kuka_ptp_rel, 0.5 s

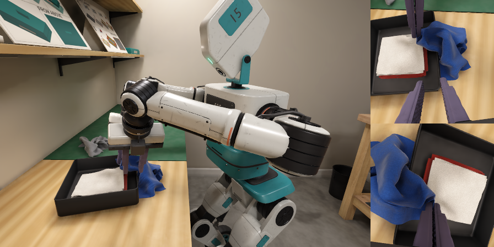R joints 100 19 -88 90 -93 88 -17, 521 -36 82, 25 4 -97, 97 -3 25, 2. L joints 104 46 -90 91 -61 78 -50, 500 127 135, 3 -48 -88, -100 7 -7, 31. Torso joints 225. Base. Camera 570 669 443, -37 -88 -31, -92 39 2

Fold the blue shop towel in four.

R: GRIP(1.4)
L: PTP_REL {A1 -3.95, A2 -3.55, A3 -0.94, A4 -0.09, A5 -0.20, A6 -1.67, A7 -0.24}
L: GRIP(21.5)
